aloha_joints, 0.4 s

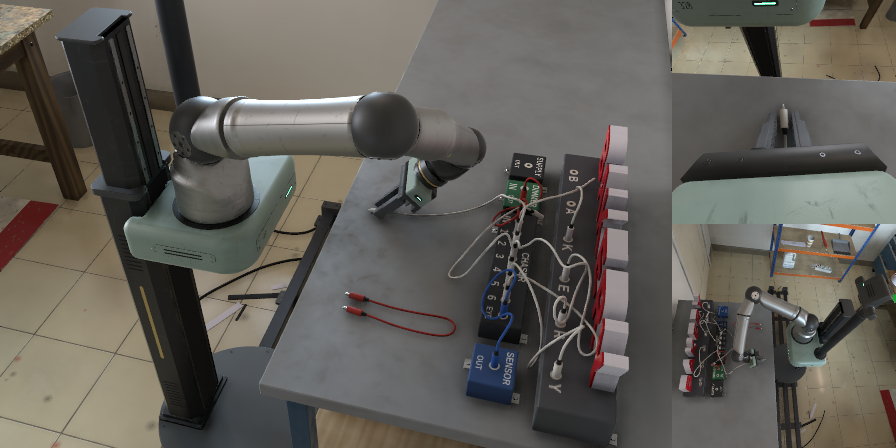R joints 21 68 57 110 -34 76 51, 323 159 837, -70 -11 -70, -15 99 0, 21. Torso joints 533. Base. Camera 589 -947 1764, -24 72 -65, 96 28 -4
[0.362, 1.195, 1.000, 1.927, -0.599, 1.334, 0.889, 0.19, 0.533, 0.000, 0.000, 0.000]

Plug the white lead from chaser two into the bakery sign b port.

[0.362, 1.195, 1.000, 1.927, -0.599, 1.334, 0.889, 0.04, 0.533, 0.000, 0.000, 0.000]
